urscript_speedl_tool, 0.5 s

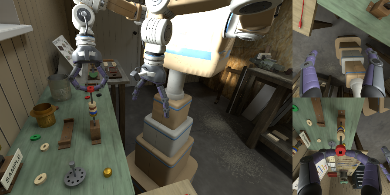R -175 238 454, 11 94 -32, 94 0 33, 21, tips 0 -21 129, 0 16 130. L 32 264 431, 0 100 0, -75 0 67, 126, tips 0 75 146, 0 -74 147. Base. Camera 454, 4 48 88, 100 -8 0

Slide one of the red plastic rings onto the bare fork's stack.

speedl(in_tool([0.030, -0.002, 0.086, 0.00, 0.00, 0.00]), a=5) # right
rq_move(243) # right
set_thumb([0.000, 0.000, 0.000]) # right
set_index([0.000, 0.000, 0.000]) # right
speedl(in_tool([0.000, 0.000, 0.000, 0.00, 0.00, 0.00]), a=5) # left
rq_move(0) # left
set_thumb([0.000, 0.000, 0.000]) # left
set_index([0.000, 0.000, 0.000]) # left
set_base([0.000, 0.000, 0.000])
